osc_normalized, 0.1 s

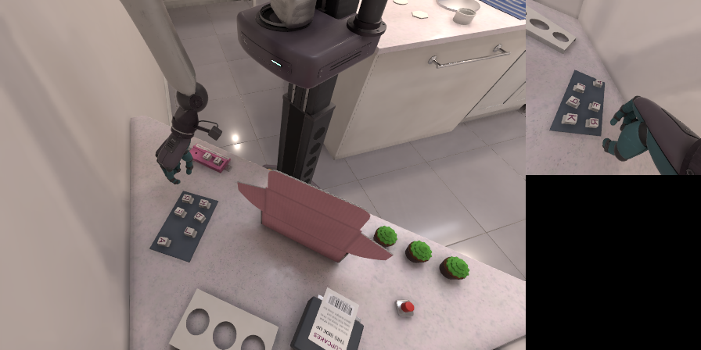R 438 11 92, 0 -1 -100, 98 21 0, 15, tips 15 26 124, 15 68 125, 6 43 74, -10 40 66, -21 39 59. Base. Camera 513 475 693, -36 -44 -82, -78 63 1

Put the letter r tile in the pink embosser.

[0.032, 0.019, -0.011, 0.011, -0.006, 0.108, 0.68, 0.000, 0.000, 0.000, 0.000, 0.000, 0.000, 0.000, 0.000, 0.000, 0.000, 0.000, 0.000, 0.000, 0.000, 0.000, 0.000, 0.000, 0.000]
